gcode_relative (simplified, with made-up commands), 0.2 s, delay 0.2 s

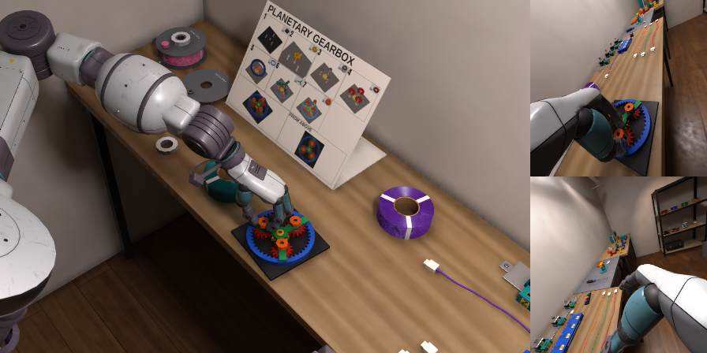R 646 -413 274, 77 14 -62, 16 -99 -2, 119, tips 21 -14 152, 30 130 154, 6 130 155. L 675 210 52, 1 1 -100, -81 58 0, 17, tips 22 -40 152, 33 -77 154, 9 -77 154. Base. Camera 318 -625 1143, 27 63 -72, 92 -39 0

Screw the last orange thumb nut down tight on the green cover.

T2 G91 G1 X0.5 Y-0.3 Z0.1 A0.0 B-0.2 C-13.8 S1.7
